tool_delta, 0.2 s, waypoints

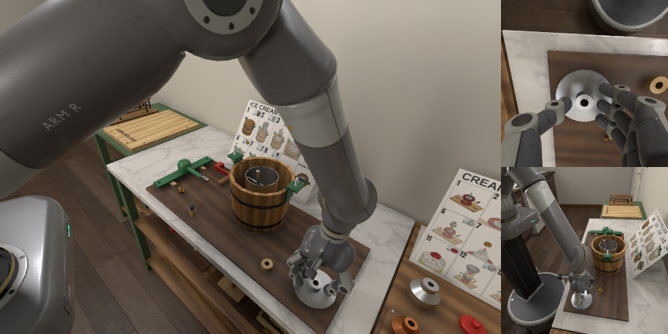R 193 575 347, 0 100 0, -75 0 66, 41, tips 0 -33 176, 30 32 178, 0 31 178, -30 31 178. Base. Camera 627, 2 56 83, 100 -4 0

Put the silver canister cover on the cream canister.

R500500506500500500483t500511500i500490500m500489500r500490500 B500500500
